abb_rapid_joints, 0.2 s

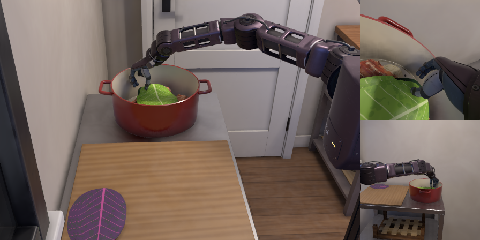R joints 95 50 -116 52 83 -43 40, 636 -451 82, 0 0 -100, 88 -48 0, 31, tips 12 18 104, 20 61 105, 5 61 105, -8 34 55, -18 33 50. Torso joints 622. Base. Camera 449 800 763, 3 -84 -55, -100 -5 2
MoveAbsJ [95.3,49.7,-116.4,51.7,82.8,-43.5,40.2], vmax, fine, tool0;
g_MoveTo 30.5;
Set_thumb [12.4,17.5,104.2];
Set_index [19.8,60.8,105.2];
Set_middle [5.4,60.6,105.3];
Set_ring [-8.3,34.2,55.4];
Set_little [-18.0,33.1,50.2];
Set_torso [622.1];
Set_base [0.0,0.0,0.0];

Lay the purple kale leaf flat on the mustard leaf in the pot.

MoveAbsJ [96.3,49.8,-116.3,52.1,82.7,-44.5,40.5], vmax, fine, tool0;
g_MoveTo 30.9;
Set_thumb [12.7,18.1,104.4];
Set_index [19.8,60.8,105.1];
Set_middle [5.4,60.8,105.4];
Set_ring [-8.3,34.2,55.6];
Set_little [-17.8,32.8,49.5];
Set_base [-0.1,0.0,0.0];
